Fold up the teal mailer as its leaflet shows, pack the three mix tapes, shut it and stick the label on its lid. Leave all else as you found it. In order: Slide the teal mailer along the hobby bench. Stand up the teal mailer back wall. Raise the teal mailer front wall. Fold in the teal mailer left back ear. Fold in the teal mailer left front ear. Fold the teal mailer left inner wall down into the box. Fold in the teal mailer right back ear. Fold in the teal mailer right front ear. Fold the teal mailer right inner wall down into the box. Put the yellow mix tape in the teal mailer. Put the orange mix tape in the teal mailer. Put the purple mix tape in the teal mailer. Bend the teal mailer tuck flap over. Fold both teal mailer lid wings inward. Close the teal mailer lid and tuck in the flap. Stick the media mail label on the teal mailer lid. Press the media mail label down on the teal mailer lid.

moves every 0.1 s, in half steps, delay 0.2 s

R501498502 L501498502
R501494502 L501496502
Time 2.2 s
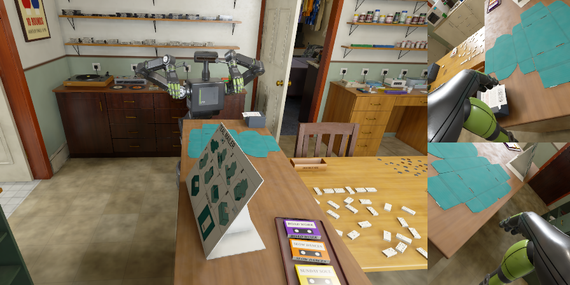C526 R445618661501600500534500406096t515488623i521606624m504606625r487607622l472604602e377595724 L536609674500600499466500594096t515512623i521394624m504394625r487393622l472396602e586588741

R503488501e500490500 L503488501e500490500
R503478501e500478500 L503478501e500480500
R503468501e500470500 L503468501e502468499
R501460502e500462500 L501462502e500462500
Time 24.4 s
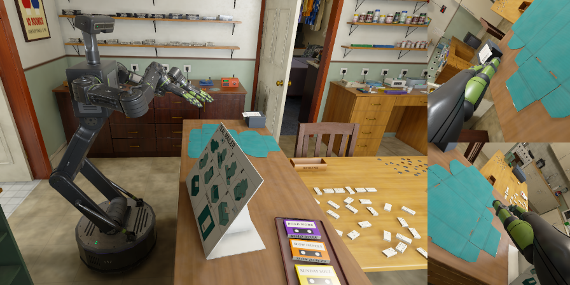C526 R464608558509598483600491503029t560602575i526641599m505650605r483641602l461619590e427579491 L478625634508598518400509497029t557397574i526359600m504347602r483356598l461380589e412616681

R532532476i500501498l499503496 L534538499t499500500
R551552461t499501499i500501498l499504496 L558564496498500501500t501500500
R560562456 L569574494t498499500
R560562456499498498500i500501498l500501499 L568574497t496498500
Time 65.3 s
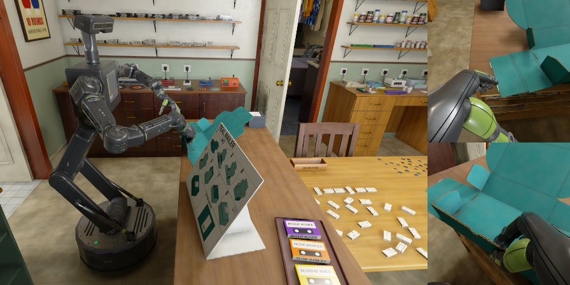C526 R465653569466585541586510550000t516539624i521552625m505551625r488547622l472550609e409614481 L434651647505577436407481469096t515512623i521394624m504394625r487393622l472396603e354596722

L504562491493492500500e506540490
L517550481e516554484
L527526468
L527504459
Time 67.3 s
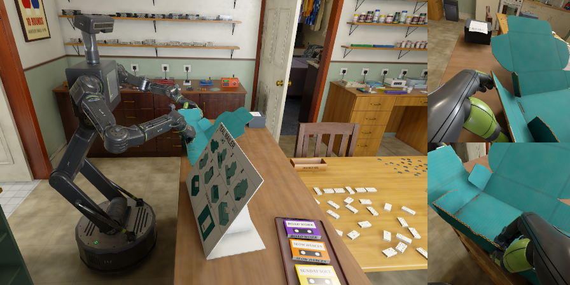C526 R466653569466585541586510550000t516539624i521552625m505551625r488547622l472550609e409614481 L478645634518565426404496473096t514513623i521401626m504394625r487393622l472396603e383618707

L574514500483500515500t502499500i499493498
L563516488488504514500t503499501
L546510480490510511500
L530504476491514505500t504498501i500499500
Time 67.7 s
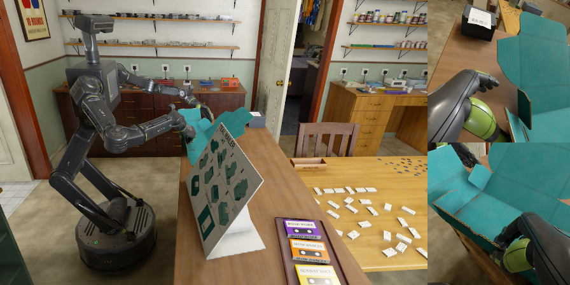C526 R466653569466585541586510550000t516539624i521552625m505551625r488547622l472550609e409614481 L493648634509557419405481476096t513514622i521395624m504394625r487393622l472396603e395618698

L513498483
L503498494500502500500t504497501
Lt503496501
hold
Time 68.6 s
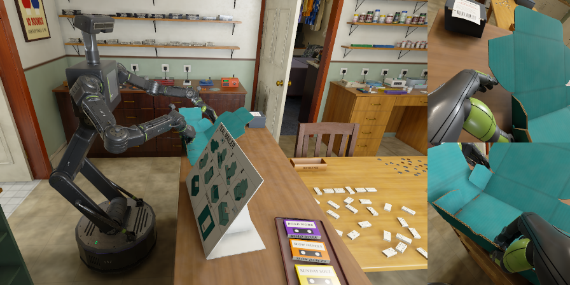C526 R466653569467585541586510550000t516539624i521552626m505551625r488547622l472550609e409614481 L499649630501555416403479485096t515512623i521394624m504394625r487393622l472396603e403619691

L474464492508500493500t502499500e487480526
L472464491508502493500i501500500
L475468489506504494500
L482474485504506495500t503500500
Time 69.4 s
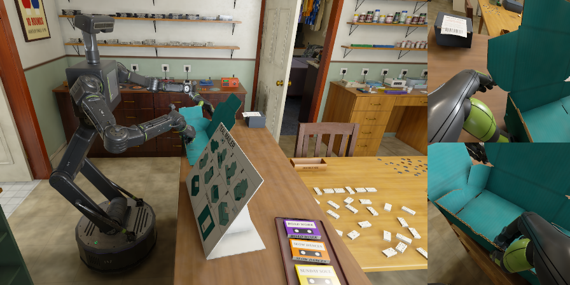C526 R466653569467585541586510550000t516539624i521553626m505551625r488547622l472550609e409614481 L494639625496560420401485493096t516508623i520395624m504394625r487393622l472396603e403615694

L504498475493520504500t501500500
hold
hold
L497498499
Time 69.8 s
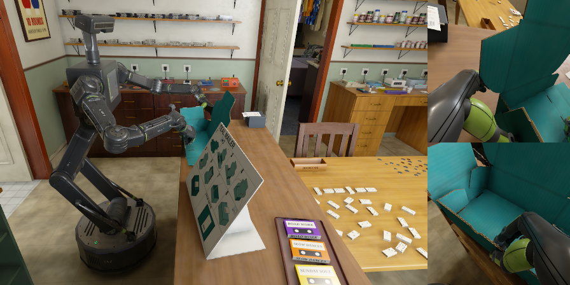C526 R466653569467585541586510549000t516539624i521553626m505551625r488546621l472550609e409613481 L495640619481555419402481510096t516508623i522394624m504394625r487393622l472396603e408615687

Li499500500
hold
Lt501499500
hold
hold
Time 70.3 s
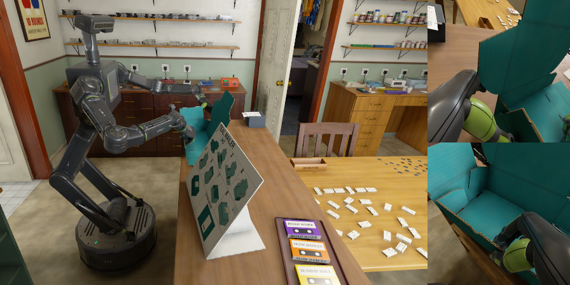C526 R466653569467585541586510549000t516539624i521553626m505551625r488547621l472550609e409613481 L495640619481555419402481510096t516508623i521394624m504394625r487393622l472396603e408615687

hold
Li499500500
hold
hold
Lt501499501i500501500
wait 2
Lt501499500
hold
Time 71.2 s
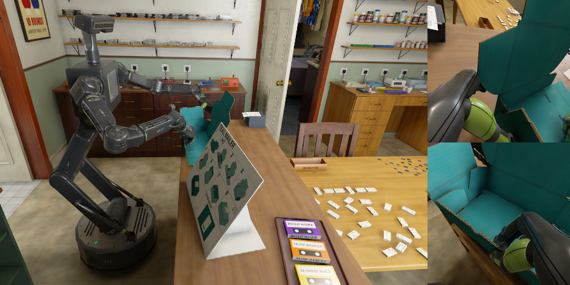C526 R466653569467585541586510549000t516539624i521553626m505551625r488547621l472550609e409613481 L495640619481555419402481510096t515508623i521395624m504394625r487393622l472396603e408615687

hold
Li501500500
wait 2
Li500501500
Lt502500500
Li500503501
Li499504502
Li499505502
Rt499531484i497475487m499500500r499500500 Li500503500
Li500501500
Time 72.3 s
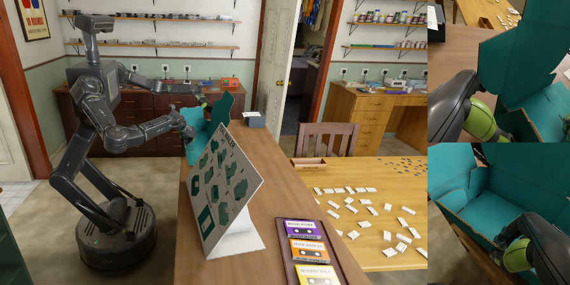C526 R466653569467585541586510549000t516539624i521553626m505551625r488547621l472550609e409613481 L495640619481555419402481510096t516508623i521398625m504394625r487393622l472396603e408615687

hold
hold
Rm501499500r500501501
Li500501500
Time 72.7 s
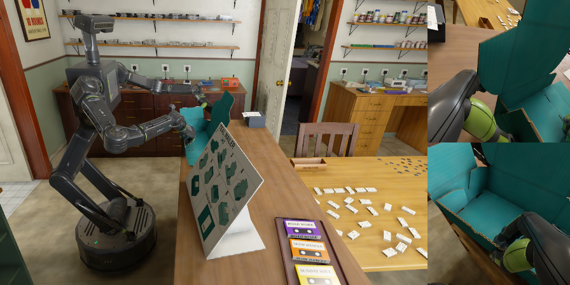C526 R466653569467585541586510549000t516539624i521553626m504551625r487547622l472550609e409613481 L495640619481555419402481510096t516508623i521400626m504394625r487393622l472396603e408615687

Rr501498499
Li500502500
Li500503501
hold
Li500502501
Li500501500
Li500498499
Li500497499
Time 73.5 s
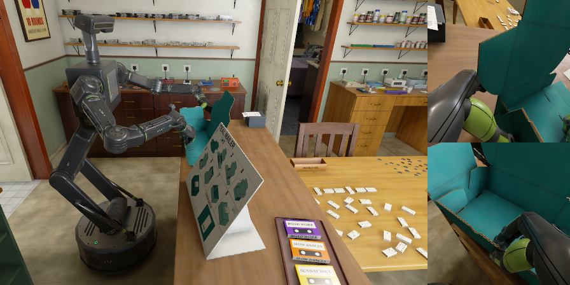C526 R466653569467585541586510549000t516539624i521553626m505551625r488546621l472550609e409613481 L495640619481555419402481510094t516508623i521404627m504394625r487393622l472396603e408615687

Li500496499
hold
Li500499500
Li500501500
hold
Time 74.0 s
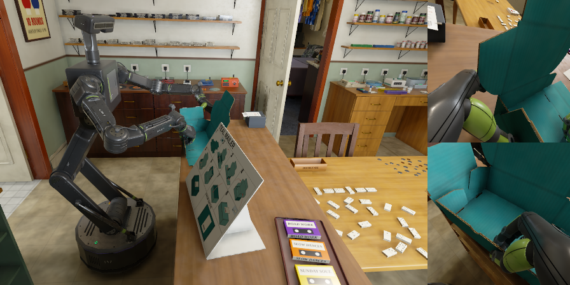C526 R466653569467585541586510549000t516539624i521553626m505551625r488546621l472550609e409613481 L495640619481555418402481510095t516508623i521402626m504394625r487393622l472396603e408615687

hold
Li500501500
hold
Li500502501
Li500502501
hold
Rt498531485r501498499
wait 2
Li500499500
hold
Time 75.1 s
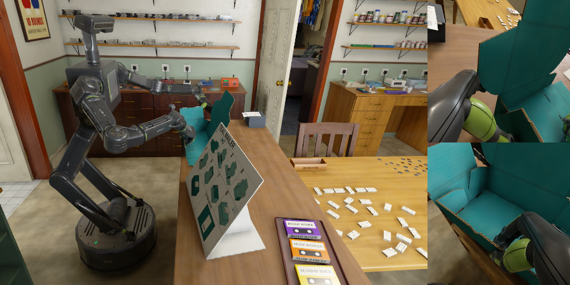C526 R466653569467585541586510549000t516539624i521552626m505551625r488546621l472550609e409613481 L495640619481555419402481510095t516508623i521403627m504394625r487393622l472396603e408615687

hold
L506500487499504505500t501499500i500499499
L516502472495512515500i500498499
L506498466492510518500i500499499
L485494471491502517500i500498500
L468492482494492513500
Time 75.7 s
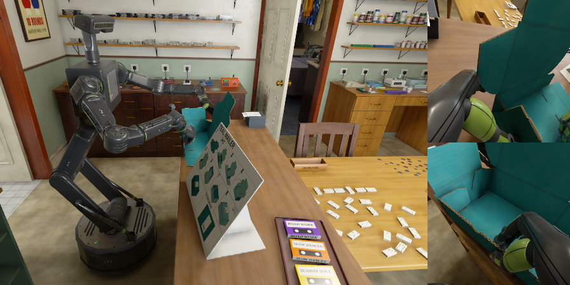C526 R466653569467585541587510549000t516538624i521553626m505551625r488545620l472550609e409613481 L497640616473551418405475515094t515507623i521402626m504394625r487393622l472396603e412615682

Rt498530485i497476487m500494495r500499499 L460492487495488512500t502500500i500501500
L457496490497484511500i500503501
Rt498531485m500497498 L457498490499482510500i500504501e470500539
L467500492500488507500i500506501e480496528
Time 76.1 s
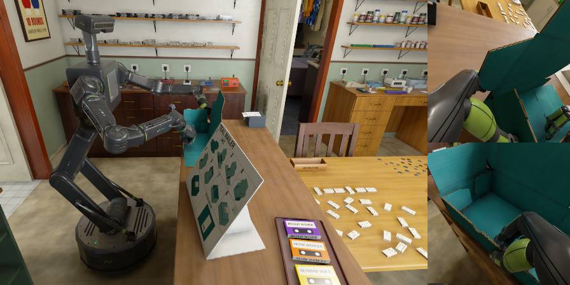C526 R466653568467585541587510549000t516538624i521553626m505549623r489544620l472550609e409613481 L491638614475544414406466510095t516507623i521399625m504394625r487393622l472396603e410616685

L483502494499496505500i500504501
L492502495499500503500i500504501
R497508502 Li500505501
L496502498i500504501
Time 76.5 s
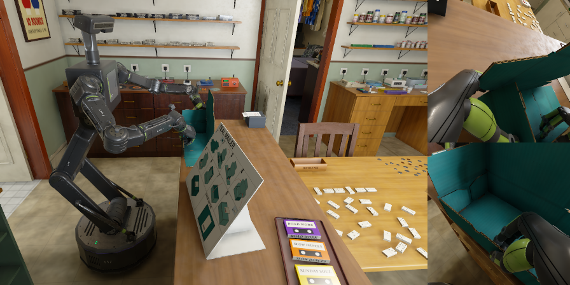C526 R466653568467585541586510549000t516538624i522552625m505549623r488544619l472550609e409613481 L487638613481542411407463503095t517507623i521401626m504394625r487393622l472396603e405615691

hold
Ri497476487m500499500
Li500502500
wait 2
Li500504501
hold
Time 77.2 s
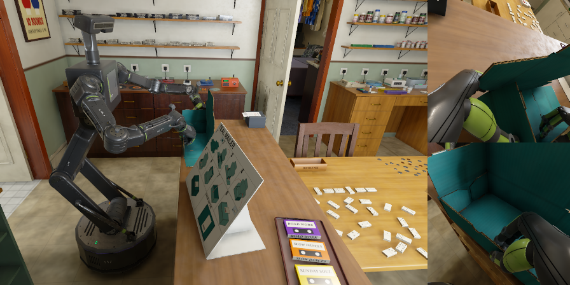C526 R466653568466585541586510550000t516538624i521552625m505549623r488544619l472550609e409613481 L487638613481542411407463503094t517507623i521402626m504394625r487393622l472396603e405616691

hold
Li500504501
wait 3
Li499503501
hold
Li500501500
Rt497532484m499500500
Li500500499
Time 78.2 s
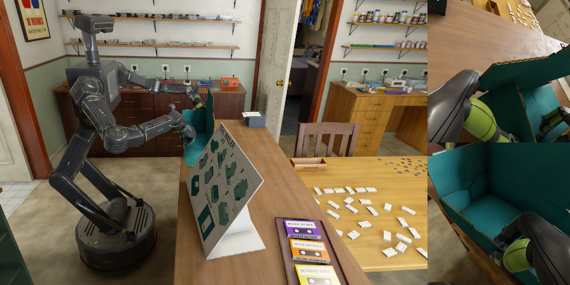C526 R466653568466585541586510550000t516538624i521552625m505549623r488544619l472550609e409613481 L487638613481542411407463503094t517507623i521402627m504394625r487393622l472396603e405616691

hold
Li500502501
Li500503501
Lt499500500i499504501
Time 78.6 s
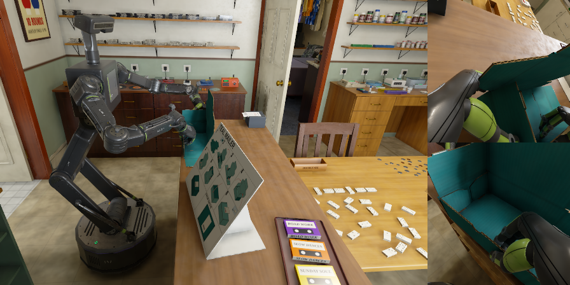C526 R466653569466585541586510550000t516538624i521552625m504549623r488544619l472550609e409613481 L487638613480542411407463503095t517507623i521401625m504394625r487393622l472396603e405616691

Li499502500
Li499503501
hold
hold
Li500501500
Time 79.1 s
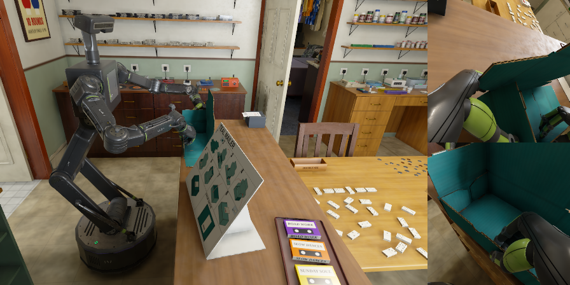C526 R466653569466585541586510550000t516538624i521552625m504549623r488544619l472550609e409613481 L487638613480542411407463503095t516507623i521401626m504394625r487393622l472396603e405616691

hold
Li500500499
Li500501500
L497504495501490502500i500503501
L497510488500476500500
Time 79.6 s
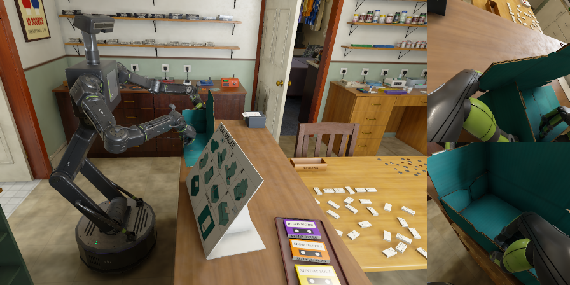C526 R466653569466585541586510550000t516538624i521552625m504549623r488544619l472550609e409614481 L487638613480542411407463503095t516507623i521401626m504394625r487393622l472396603e405616691

L497514483499468498500t501500500i500504501
Rt496532484i498475487 L496514481499466498500i500501500
L495516480503470494500
L495520480506474487500i500498499
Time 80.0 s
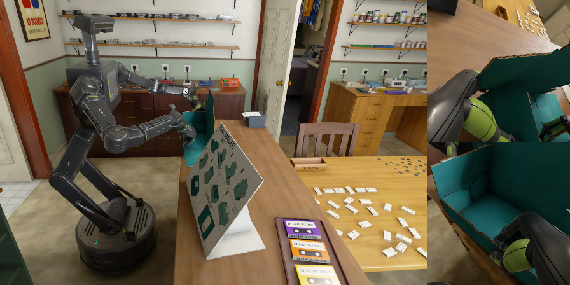C526 R466653569466585541586510550000t516538624i521552625m504549623r488544619l472550609e409613481 L487640610496542409408463487095t517509623i521404627m504394625r487393622l472396603e402617693

L497522479510476482500t500498500
L495524480513478483500i499499500
L493522488515476482500
L491518496515474482500t498499501i499502501
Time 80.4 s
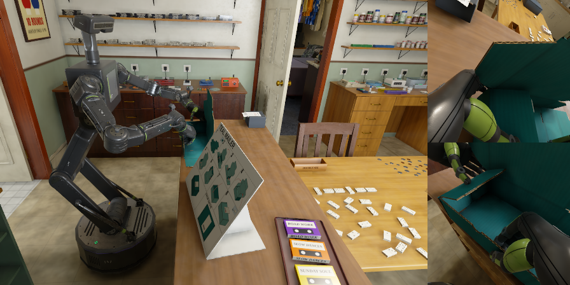C526 R466653569466585541586510550000t515538624i520552625m504549623r488544619l472550609e409614481 L487644607517546413409473468096t518509623i521401626m504394625r487393622l472396603e399623691

L492512498511480487500
L495506499505492492500t497498501i500504501
L498502497502498496500i500503500
L498502497t497498500
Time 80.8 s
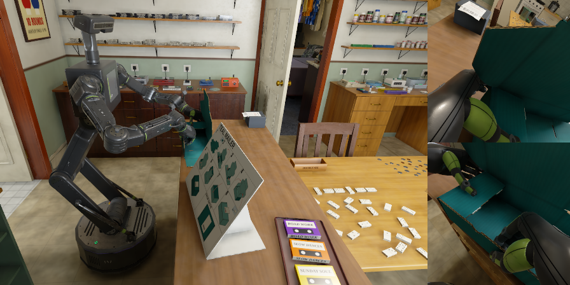C526 R465653569466585541586510550000t515538624i520552625m504549623r488544619l472550609e409614481 L487647607534550420413485454096t518510623i520401626m504394625r487393622l472396603e395630687

Lt496498500i501503501
hold
Rt496532483i498475486m501500500 Lt496498500i501504501
Li500502500
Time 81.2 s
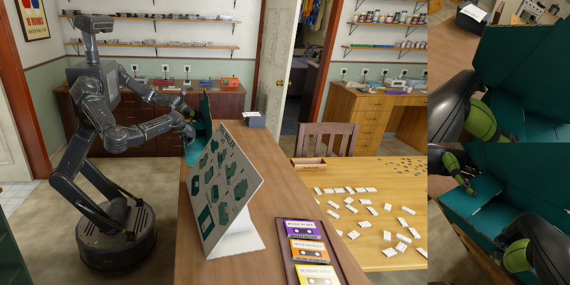C526 R465653569466585541586510550000t515538624i520552625m504549623r488544619l472550609e409614481 L487647607534550420413486453096t517509623i521402626m504394625r487393622l472396603e395631687

hold
Rm500501501 Lt496498500i500502501
hold
hold
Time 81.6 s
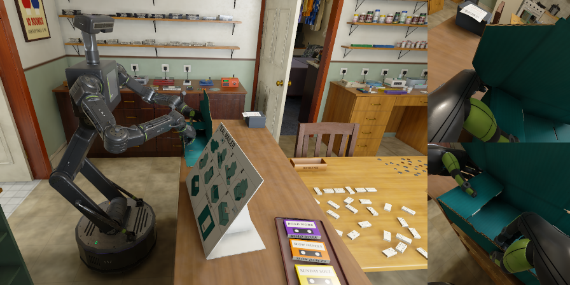C526 R466653569466585541586511550000t515538624i521551625m504549623r488544619l472550609e409614481 L487647607534550420413485453095t517509623i521403626m504394625r487393622l472396603e395631687

Rt498532485i498478489m500495497 Li500502500
Li500501500
Rt497532484i498477487m500498498
Lt496498500i500501500
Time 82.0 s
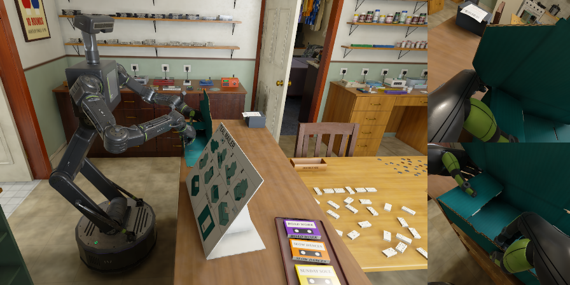C526 R466653569466585541586511550000t515537624i521552625m504549623r488544619l472550609e409614481 L487647607535550420413485453096t516509623i521402626m504394625r487393622l472396603e395631687

hold
hold
Li500503501
hold
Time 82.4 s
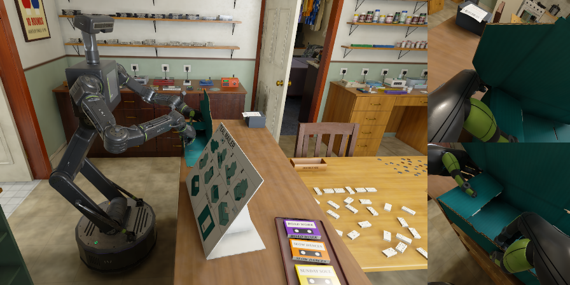C526 R466653569466585541586510550000t515538624i521551625m504549623r488544619l472550609e409614481 L487647607535550420413485453095t515508623i521402626m504394625r487393622l472396603e395631687

hold
Li500502500
hold
Li501500500
hold
Rm500499500
Li500502500
hold
Li500502501
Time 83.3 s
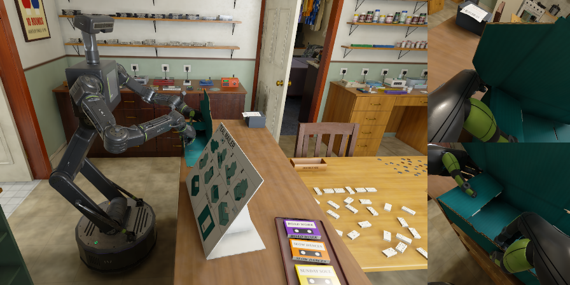C526 R466653569466585541586511550000t515538624i521551625m504549623r488544619l472550609e409614481 L487647607535550420413485453095t515508623i521402626m504394625r487393622l472396603e395631687

Li500502501
Li500503501
Lt498498500i500505501
Li500503501
L497500499502496499500
L495500503504486500500
L490500506504476500500e493522481
Rt497533484r500501501 L489500509504470500500i500501500e492526475
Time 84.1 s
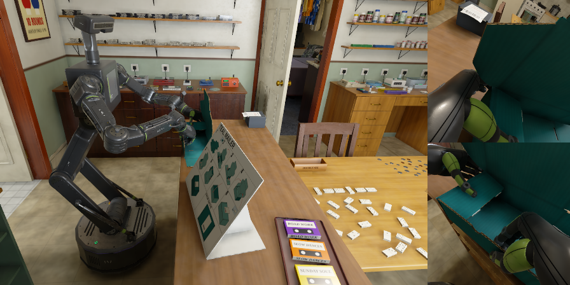C526 R466653569466585541586511550000t515537624i521551625m504549623r488544619l472550609e409614481 L487647608536550421414485451095t515508622i521402626m504394625r487393622l472396603e394632686

L490498511506468499500t498498501e493528469
L490498511506468499500i500499499e497526467
L492500510507470500500t498496501i500496499m500502500r500503500l500501501e500522465
L492500507513472502500i500494499e508516463
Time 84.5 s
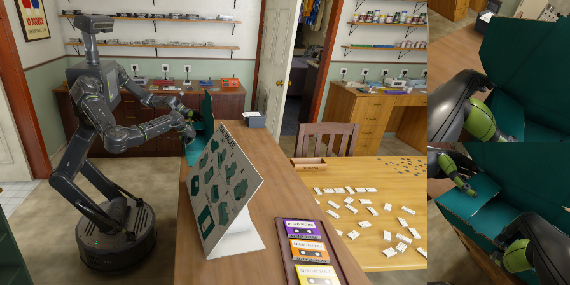C526 R465653569466585541586511550000t515538624i521551625m504549623r488545620l472550609e409614481 L486647610550552431425487436094t515508622i521404627m504394625r487393622l472396603e393636682

Rt497532484i498477488r500498499 L492500502515474503500t498495501i500496499m500504500r500504500l500502501e514510461
L491500501515476503500
L493500500515476503500t498494502i500503500m500504500r500504500l500503502
L494498501516474504500m500503500l500502501
